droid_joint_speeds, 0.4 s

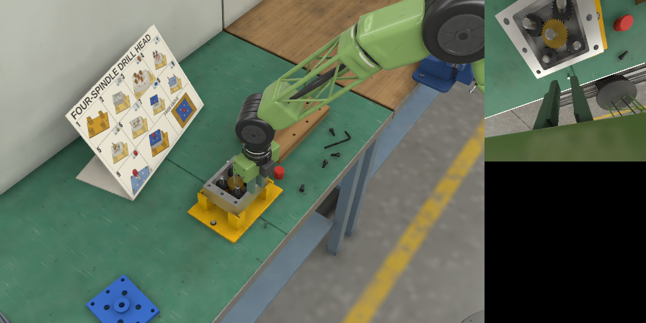R joints -15 43 96 0 40 33, 874 216 126, 1 0 -100, -31 -95 0, 20. Torso joints 657. Base. Camera 501 977 1202, 31 -58 -75, -88 -48 0

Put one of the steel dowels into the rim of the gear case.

[-0.07, 0.11, 0.27, -0.02, -0.37, -0.30, 0.81, 0.000, 0.000, 0.000, 0.000]
